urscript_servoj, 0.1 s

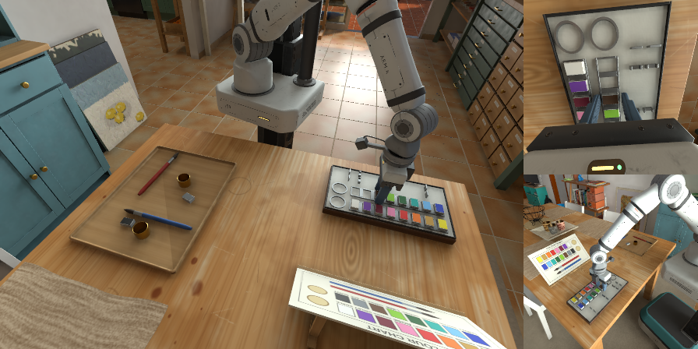R joints -67 47 91 1 42 -37, 287 549 39, -1 0 -100, -97 -24 1, 38. Torso joints 454. Camera 866 519 574, -62 -36 -70, -52 86 1
servoj([-1.1752, 0.8262, 1.5812, 0.0095, 0.7396, -0.6442])
rq_move(166)
set_torso([0.454])

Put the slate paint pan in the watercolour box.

servoj([-1.1746, 0.8221, 1.5805, 0.0094, 0.7439, -0.6448])
rq_move(152)
